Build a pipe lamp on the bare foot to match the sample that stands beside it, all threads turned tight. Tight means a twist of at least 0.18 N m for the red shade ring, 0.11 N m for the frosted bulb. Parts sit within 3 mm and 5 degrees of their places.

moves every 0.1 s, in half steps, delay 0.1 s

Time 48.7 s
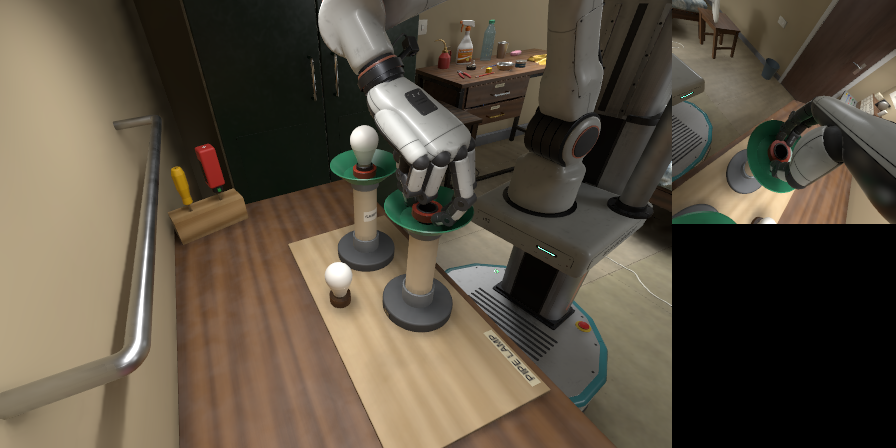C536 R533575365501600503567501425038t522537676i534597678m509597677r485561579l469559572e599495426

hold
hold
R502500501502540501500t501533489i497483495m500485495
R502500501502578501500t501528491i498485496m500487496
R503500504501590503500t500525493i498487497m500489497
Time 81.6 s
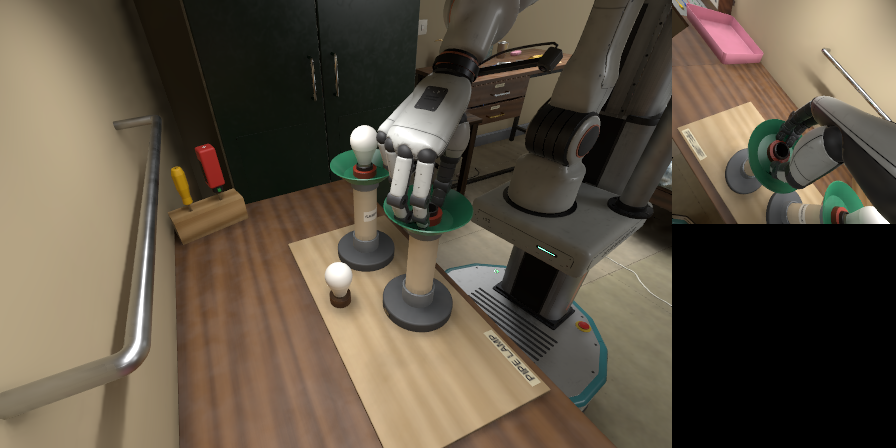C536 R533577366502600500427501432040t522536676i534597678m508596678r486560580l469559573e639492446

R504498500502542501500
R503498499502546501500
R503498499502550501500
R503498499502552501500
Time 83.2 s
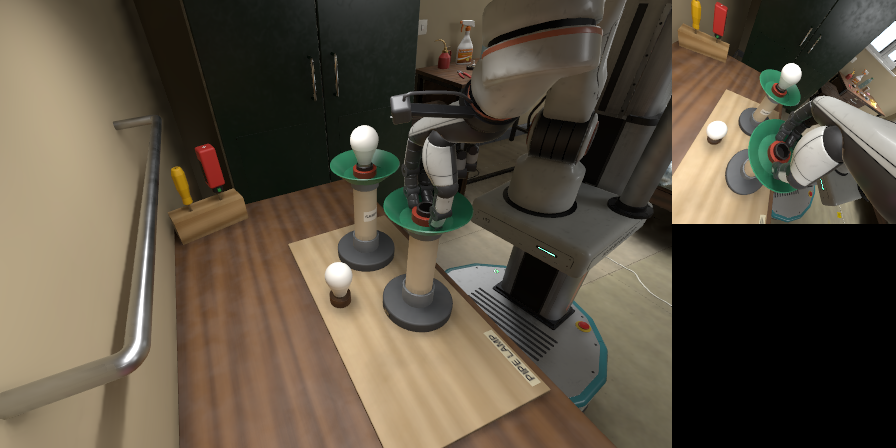C536 R533577365499600501497499600039t517537676i535596678m509598678r485561579l469559572e604497411

Rt511516496m500489496
R504498500499504497500
Rt513516496
hold
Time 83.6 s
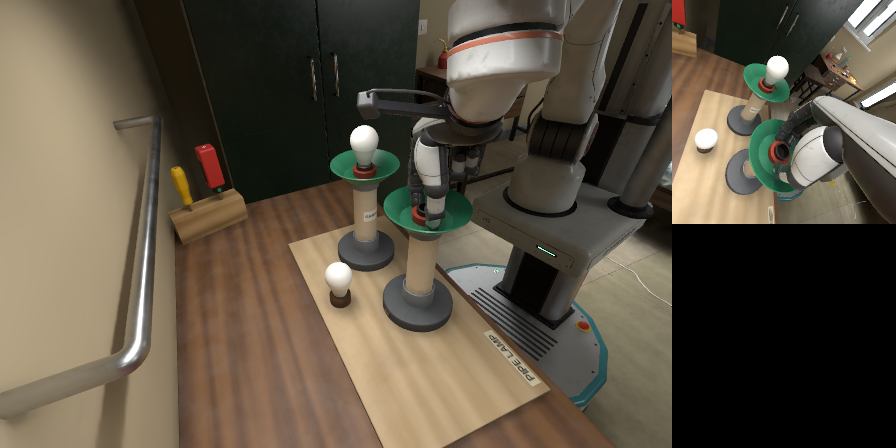C536 R533577365500600501512499599039t516537676i535596678m510599678r485561579l469559572e601499409

Rt507509499i498495499m499493498
Rt500501500i500499500m500499500
Rt499499500i500501500m500501500
R504500500t499499500i500502500m500501500
Rt500498500i500502500m500501500
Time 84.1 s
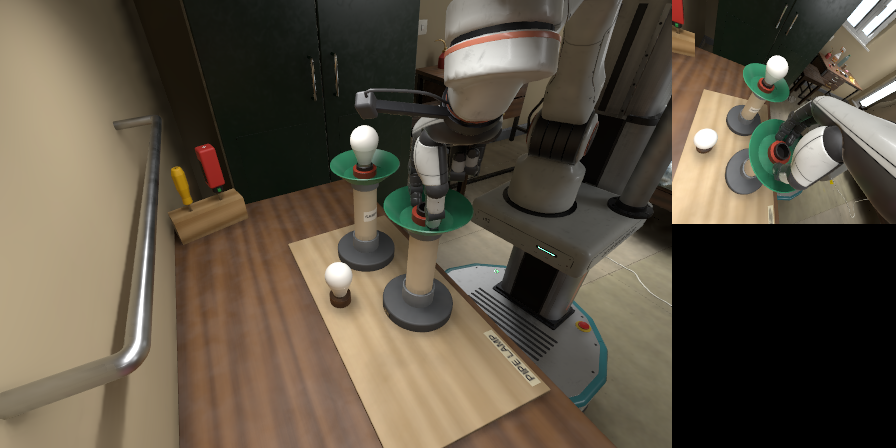C536 R533576365500600501513499599043t516536676i536598679m510601679r485561579l469559572e601499409

Rt500497500i500502500m500502500
Rt502495500i499506499m500505499r500499502l500499502
Rt504496500i498505499m500503499r500497509l501497508
Rt504497501i498502500m499500500r500499507l501499506
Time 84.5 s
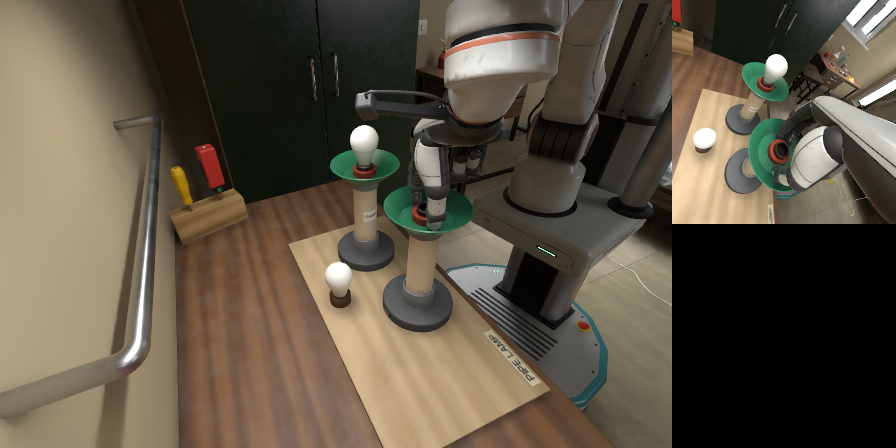C536 R533577364500600501513499599051t517532676i535603678m510604678r486560581l468558573e600499409

Rt504498501i499499500m499499500r500499504l501499503
R501490503t503498501r500500503l501500502
R501474503t503498501
R492460503500494500500t501494500i500504500m500505500r500500503l500500502
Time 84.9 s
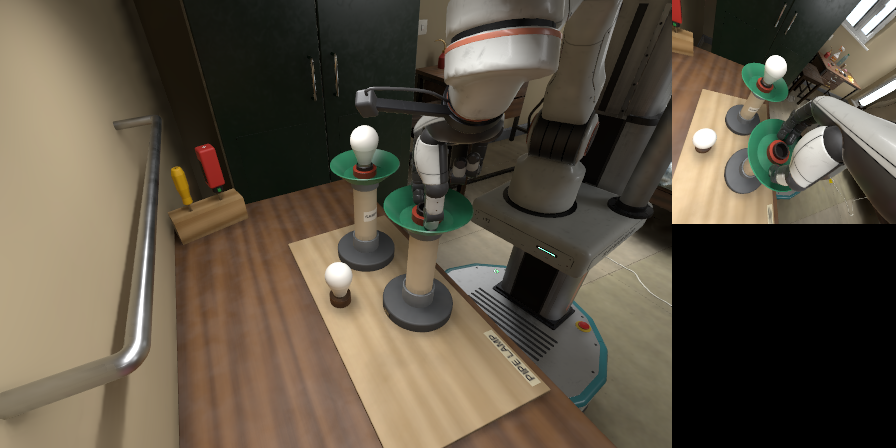C536 R533575365500600500513500599052t521530677i533603678m509603678r486558588l469556580e601499409

R476450504500478500500t500493500i500507500m500507500r500500503l500500502
R456452503496464500500r500500503l500500502
R441466502491452500500l501500502
R430482501489444499500r500499502l501500502
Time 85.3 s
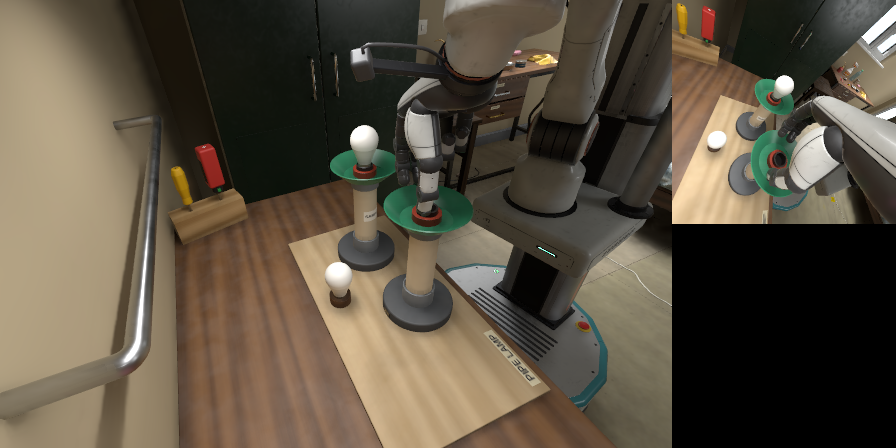C536 R526566364501600498494502600066t521523677i533610678m509610678r486558592l469556582e601499410

R426498501487440498500l501499502
R427514500484440497500
R431526500482444496500
R433534501480444495500
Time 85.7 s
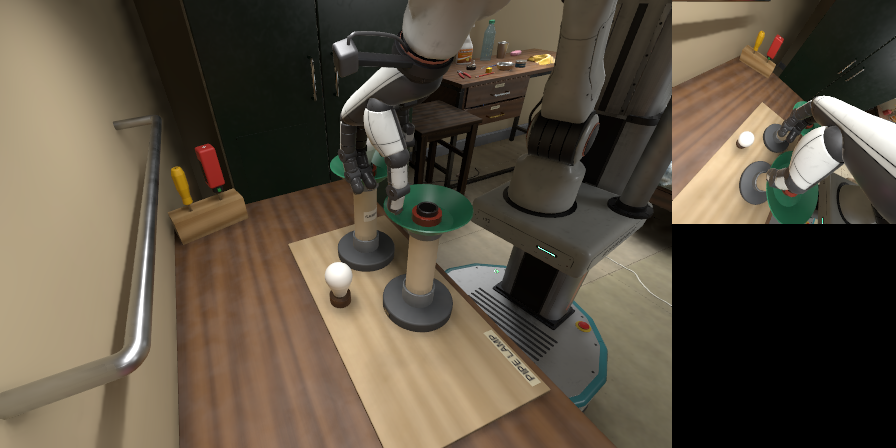C536 R511567364509599491451513586067t522522677i533610678m509610678r486557594l470555585e601497414

R441540502481446493500
R450548507484444492500
R460556509485444490500
R467560513487444489500
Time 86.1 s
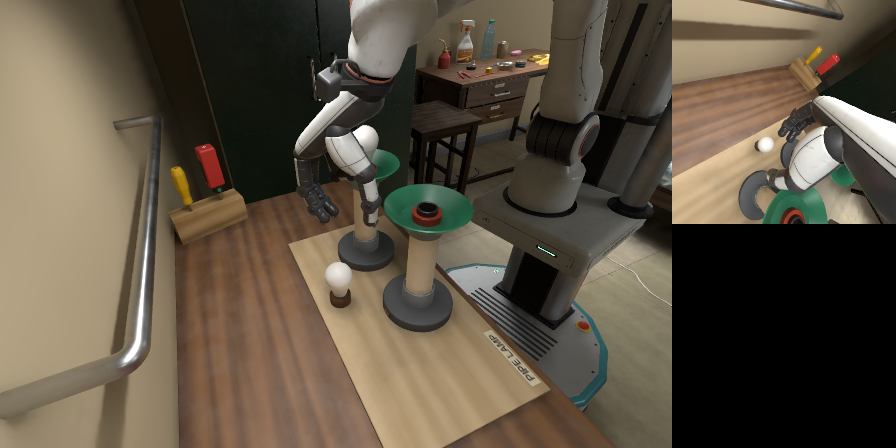C536 R500577364524596486422527556067t522522677i533610678m509610678r486557594l470555585e598497417

R475564515490444488500
R484564514492444489500
R488566514494444490500
R493564514495446493500
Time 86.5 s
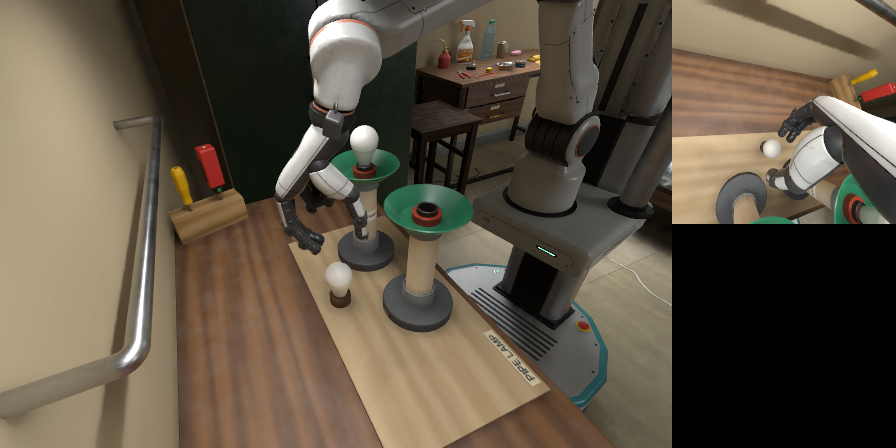C536 R495591367539592495410540517067t522522677i533610678m509610678r486557594l470555585e591500419

R496558513497452496500
R497544510498462499500
R499530506498474499500
R500518504497486501500
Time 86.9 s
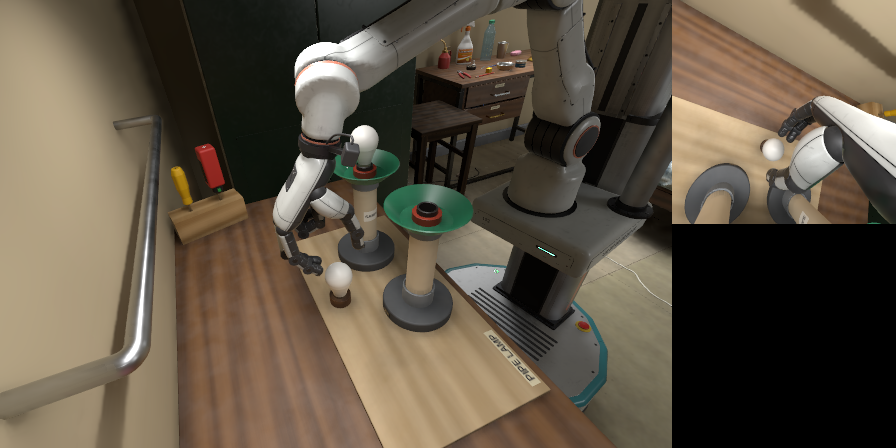C536 R494602369543590508411544485067t522522677i533610678m509610678r486557594l470555585e586502418

R501506503499496502500
hold
hold
hold
hold
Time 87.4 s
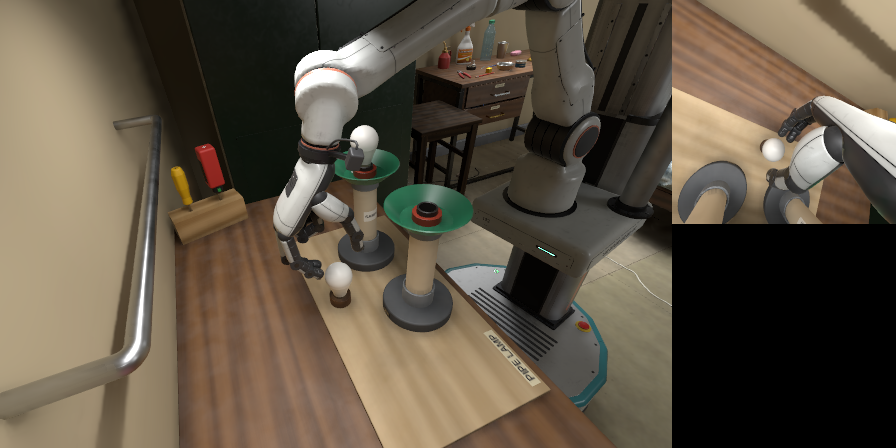C536 R494604370542590509412543482067t522522677i533610678m509610678r486557594l470555585e585503418

R502512501
R502526501
R502540501498500499500
R502546501
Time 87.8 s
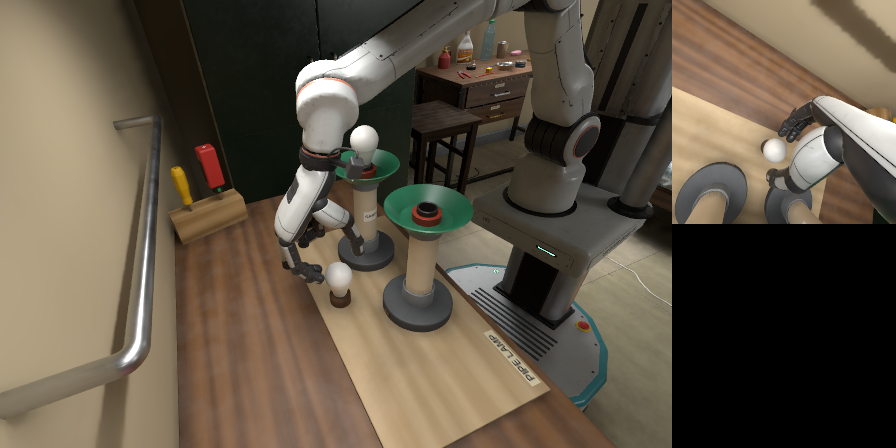C536 R494608370542590509412543481067t522522677i533610678m509610678r486557594l470555585e584503418

R503540504
R502526501499500502500
hold
R502502501
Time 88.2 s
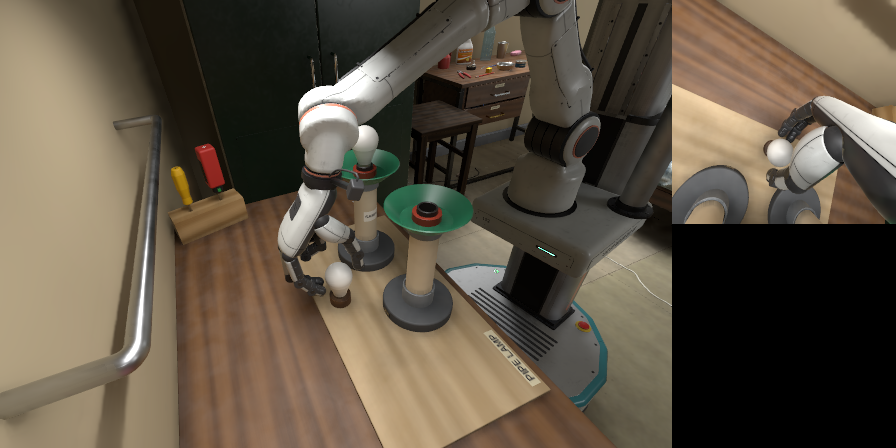C536 R494616370542590509412543481067t522522677i533610678m509610678r486557594l470555585e582505417

hold
hold
Rt500506500i500495500m500494500
Rt500512500i500489500m500489500
Rt500513500i500488500m500488500
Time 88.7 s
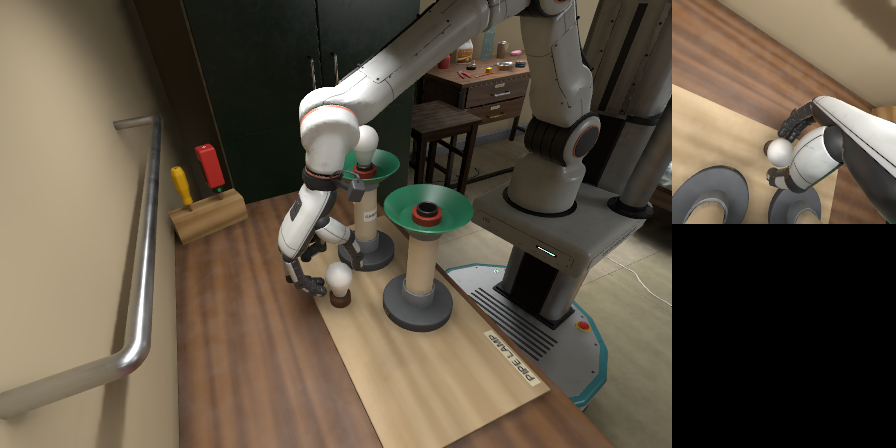C536 R494616370542590509412543481060t522526677i533607678m509606678r486557594l470555585e582505417

Rt500501500i500499500m500499500
Rt501515496i499496498m500495497r500500498l500500498
Rt502531491i499488497m500487495r500500496l501500496
Rt503540487i498481495m499481493r500500496l501501496
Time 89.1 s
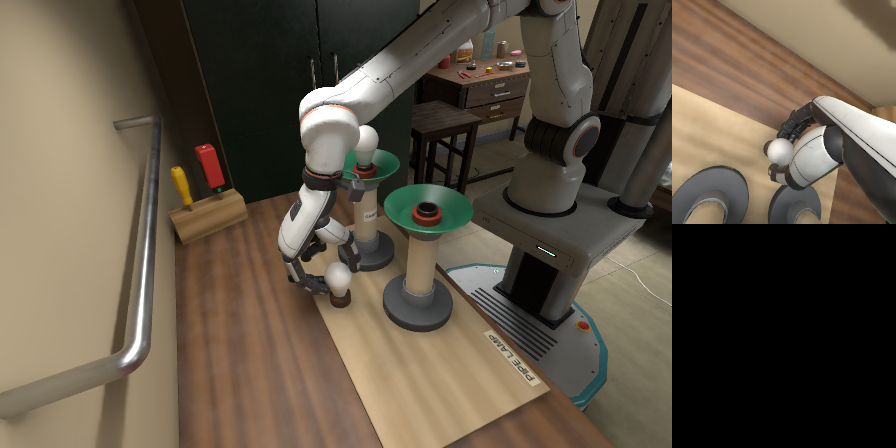C536 R494616370542590509412543481048t522533676i533602678m509602677r486557593l470555583e582505417

Rt503537488i498480495m499480493r500500496l501501496
R502492501t503538488i498478495m499478493r500500496l501501496
R502480501m500478493r500501496
R502456501500494500500r500501496l500501497
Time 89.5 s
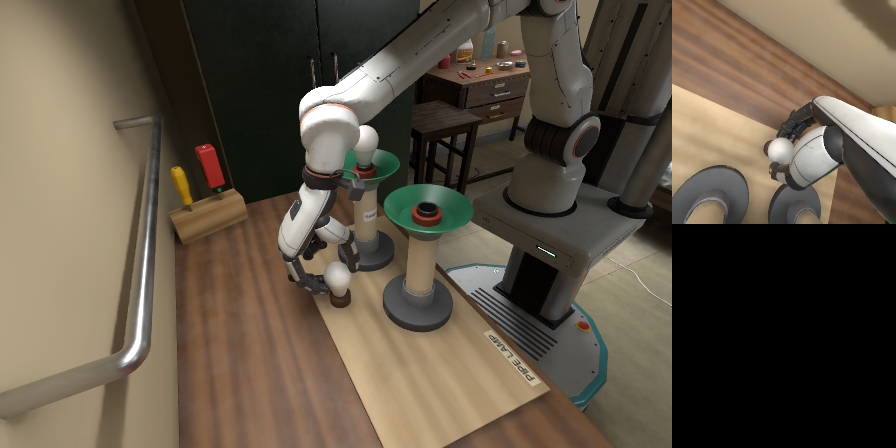C536 R494615370542590509412543481046t522534676i534601678m508601678r486557587l470557578e582505417

R505430503500484500500
R510414503500468500500t503539487r500501496l500501497
R514418503500454500500
R518428504501446498500r500501497l500501498
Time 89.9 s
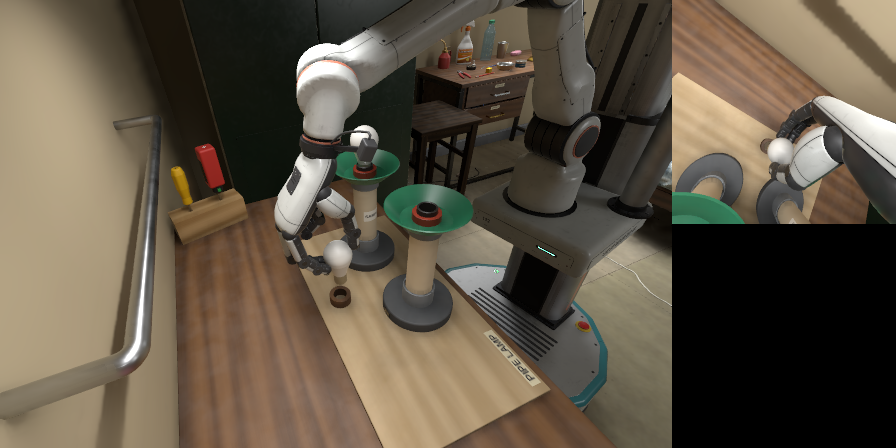C536 R495600370539591516416542466046t522534676i534601678m509601678r486558582l469558574e586502419

R520432505501444498500
R522432506499444497500i497479495r499502498l500501499
R525432508499444497500
R526434511499444497500
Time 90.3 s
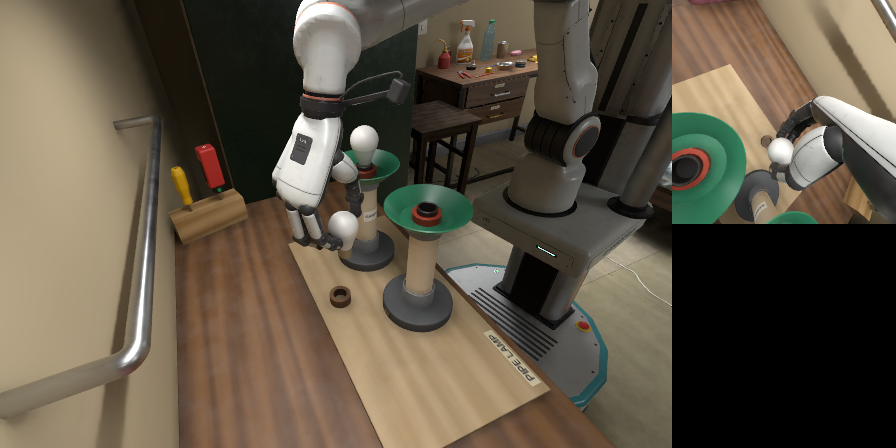C536 R499585372529591531438542434046t522534676i534601678m509601678r486560580l469559573e590500421

R528432511501444498500
R531432515501442498500
R537432520500442496500
R541436525500444496500
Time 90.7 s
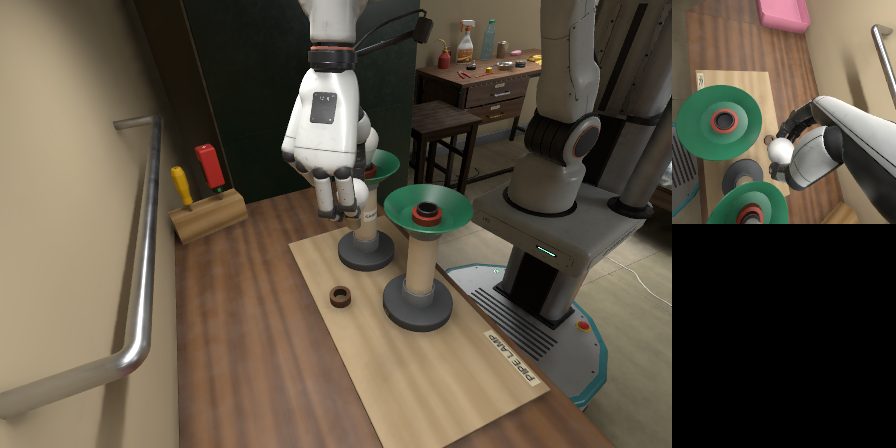C536 R504571375513591540471542414046t522534676i534601678m509601678r486560580l469559572e594498423

R548434526502444496500
R555434525502446496500
R558434522502444496500
R557446510502444496500
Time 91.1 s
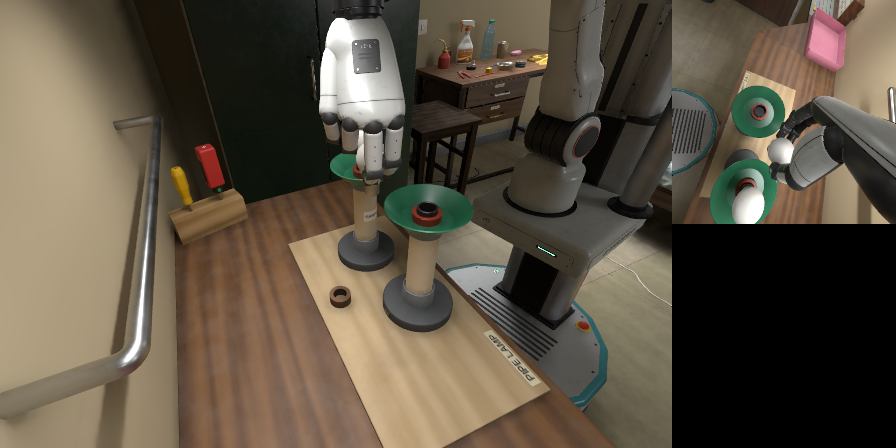C536 R514557380495591542510542410046t522534676i534601678m509601678r486560580l469559572e601495426

R555462493502444496500
R549480477504444497500
R544492466504444497500
R542500460503446495500
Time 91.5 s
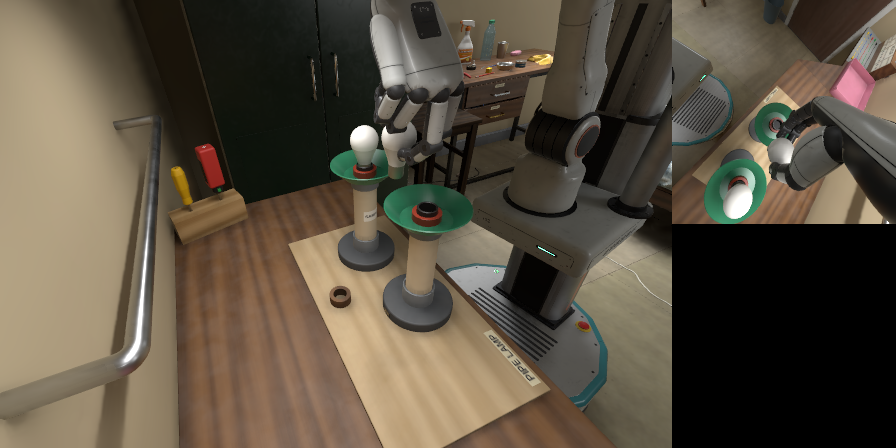C536 R524550377477590536547543423046t522534676i534601678m509601678r486560580l469559572e607493427

R540504459502446496500
R536506462501452498500
R532506467501458498500
R523504476500468496500
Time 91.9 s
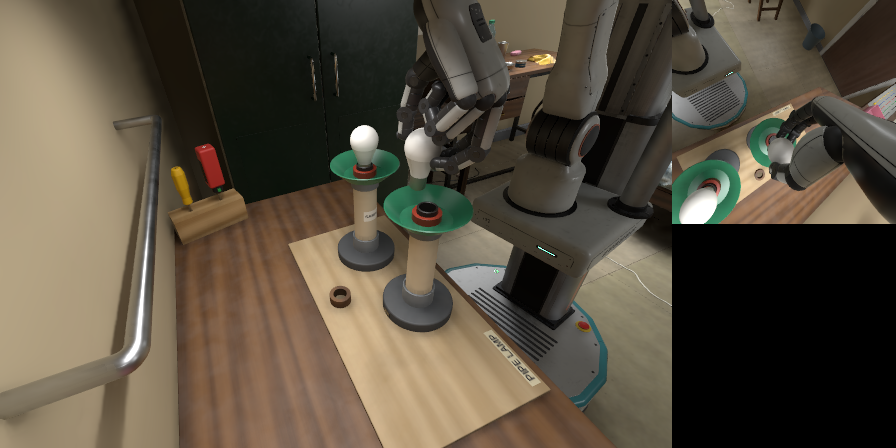C536 R531551368466590526573543447046t522534676i534601678m509601678r486560580l469559572e608493425

R513502486499480497500
R507502495501490498500
hold
hold
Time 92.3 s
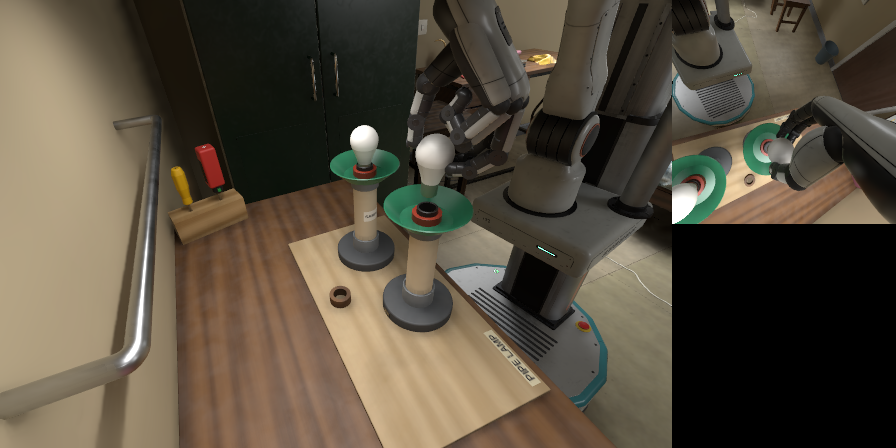C536 R534551365463590521580543458046t522534676i534601678m509601678r486560580l469559572e608493424

hold
Rt504539487r500501499
hold
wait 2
R501508503
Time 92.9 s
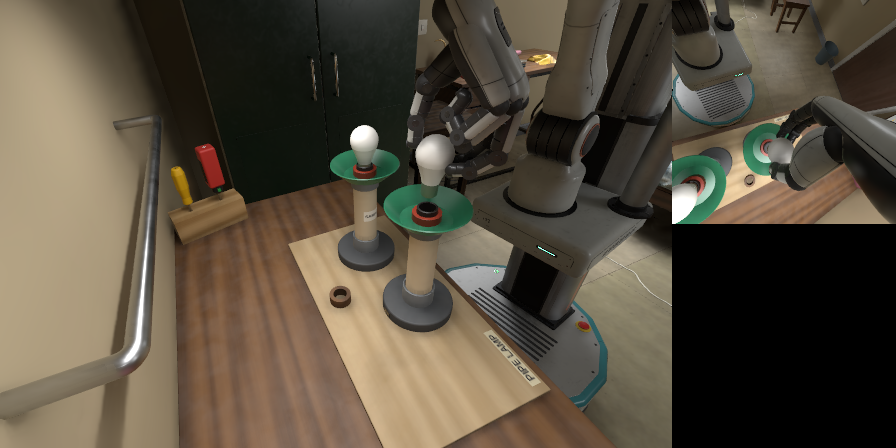C536 R534551365464591522580542458046t522534676i534601678m509601678r486561579l469559572e608493424

R501518503
R501520503
R502516501
R502512501
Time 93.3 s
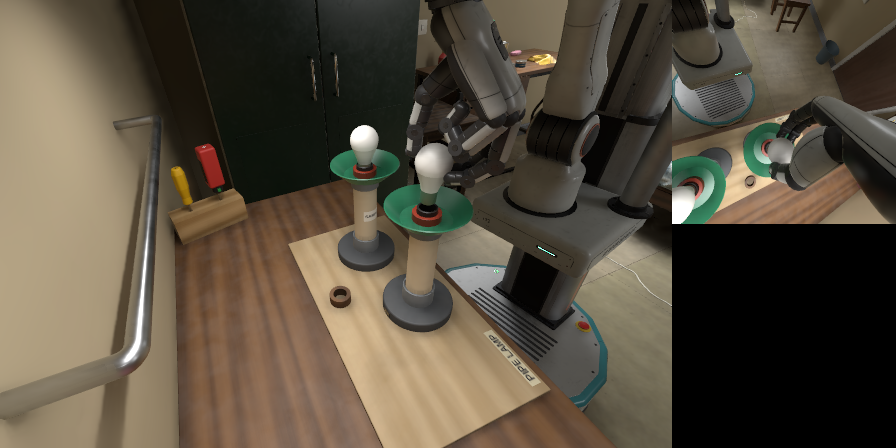C536 R534555365464591522580542458046t522534676i534601678m509601678r486561579l469559572e608493424

R501510503
R499506502
R501506503
hold
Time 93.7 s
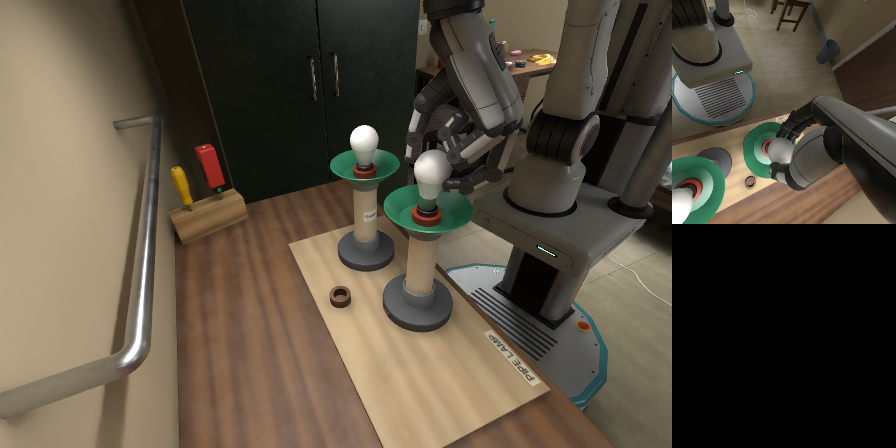C536 R534557365464591522580542458046t522534676i534601678m509601678r486561579l469559572e609493424

R501500503
hold
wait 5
R499508502
R498514504
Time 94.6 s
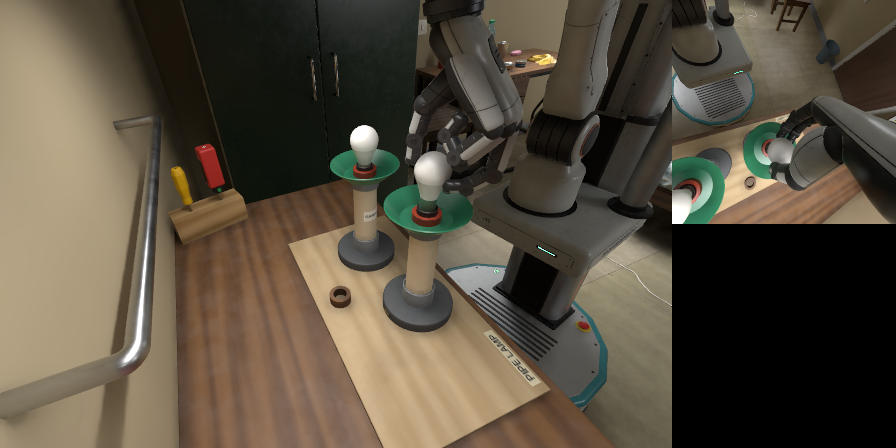C536 R534558365464591522580542458046t522534676i534601678m509601678r486561579l469559572e609493424

R500510504
R501502503
hold
Rt504539488m499480493
R499500502499506502500t504536489i497481495m499482494
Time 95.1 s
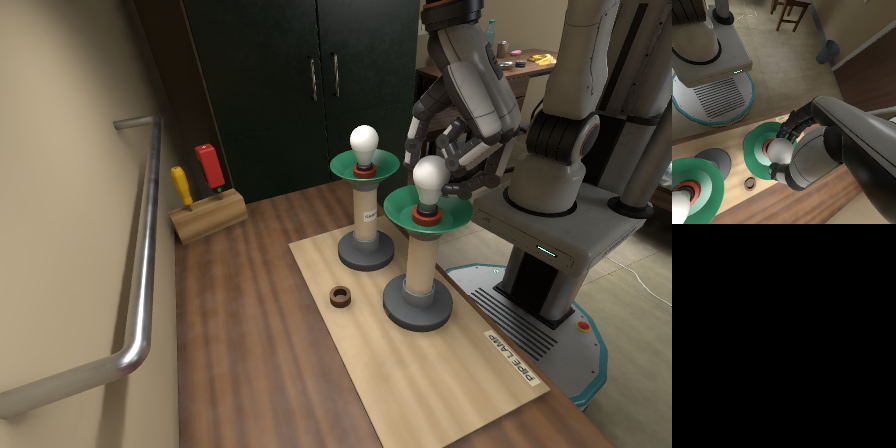C536 R534560365464591521581542458046t522533676i534600678m509600677r486561579l469559572e609493424

R498500499501538503500t503529492i498485496m500485495
R495500496502570501500t502524494i498487497m500488496
R493500496502586501500t502521495i498489498m500489497
R492500498499590502500t502519496i498491498m500491497
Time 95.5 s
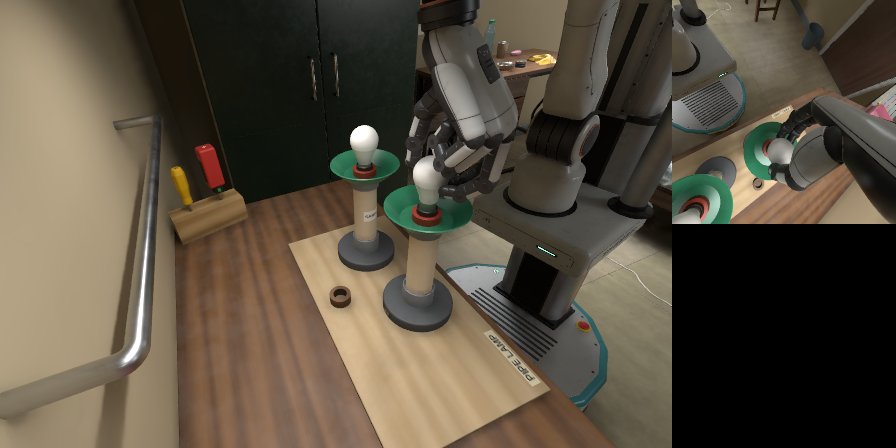C536 R534560365471591531566542438047t522532677i534600678m509600677r486561579l469559572e608493424

R491500500498592504500t501517497m500492498
R491500500500592504500t501516497i499492498
R490498502500592504500i499493499m500493498
R489498504498592504500t501516497
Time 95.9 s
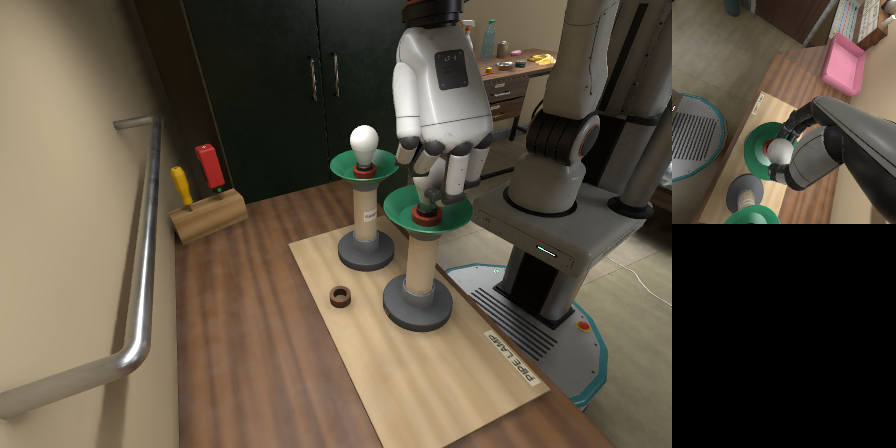C536 R533560364498590544511544411048t522531677i533600677m509600677r486561579l469559572e609493426

R490498506498590504500t500515497
R492500507501588503500m500494499
R493500510501588503500
R493498510501590503500
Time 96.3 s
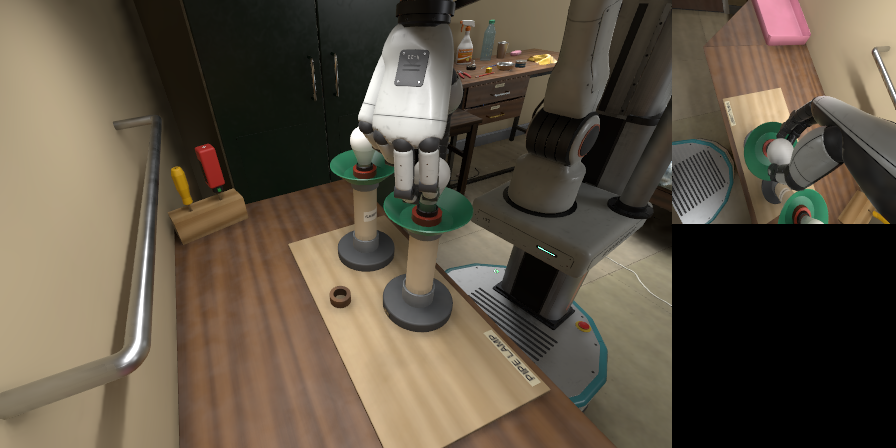C536 R533560364526590535451544425048t523531677i533600678m509600677r486561579l469559572e613492429

R495500511501590503500
R497500512504590502500
R499500511502592501500t500514497i499494498
R499500511502592501500
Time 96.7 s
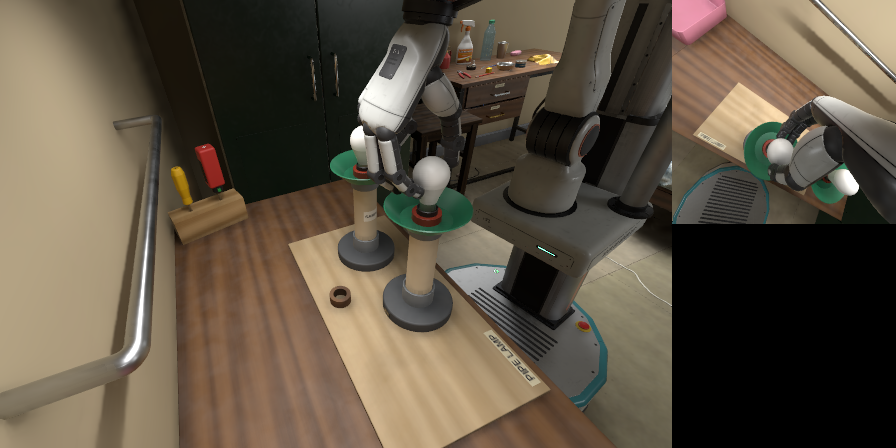C536 R532560365542590511413543475048t523531677i533600678m509600678r486561579l469559572e617491431

R501498512502596501500
R503498513503598499500
R505498512501602498500
R506498510501604498500
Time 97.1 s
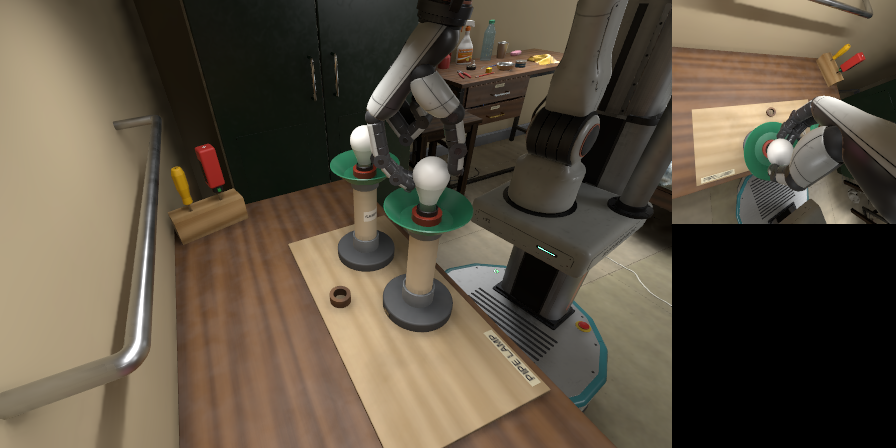C536 R532560366538590480419543540048t522531677i533600677m509600678r486561579l469559572e620491433

R510498507501604498500
R511498505501606498500
R510498503502606496500
R511498501502606496500
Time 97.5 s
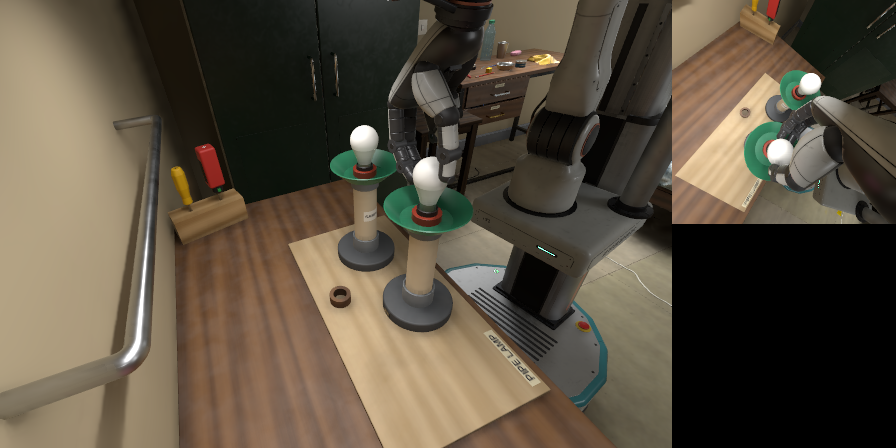C536 R533561366511591459472542586048t522531677i533600677m509600678r486561579l469559572e619491432

R512500499499606497500
R511500496499604497500
R509498495499602497500
R505498494496594498500
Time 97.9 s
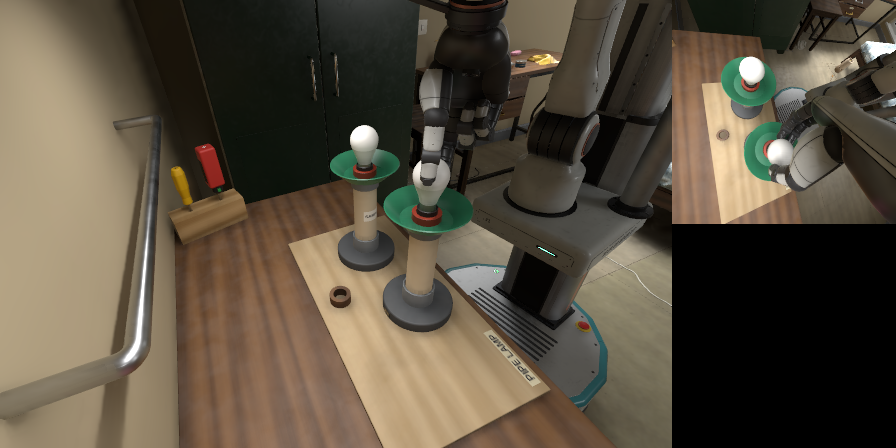C536 R533561366477591465544542580048t521531677i533600677m509600678r486561579l469559572e615492428

R505498494496588498500
R503498495496566498500
R501498498498530499500
hold
